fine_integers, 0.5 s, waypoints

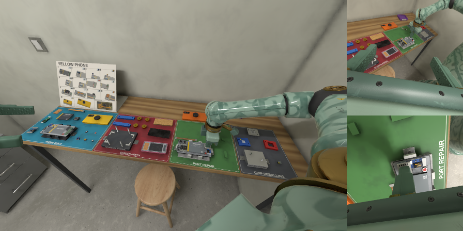R 366 -368 46, 0 -1 -100, -78 63 -1, 0. L 450 143 372, 1 -92 -39, -99 -5 9, 110. Base. Camera 122 -40 568, 65 -37 -67, -50 -87 0
36552,-36842,4560,-13533,28344,-108,0,45045,14346,37178,15658,-14029,9462,11000,0,0,0

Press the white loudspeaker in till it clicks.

36503,-36821,4425,-13552,28343,22,0,45284,14169,37160,15653,-13978,9457,11000,12,-13,8
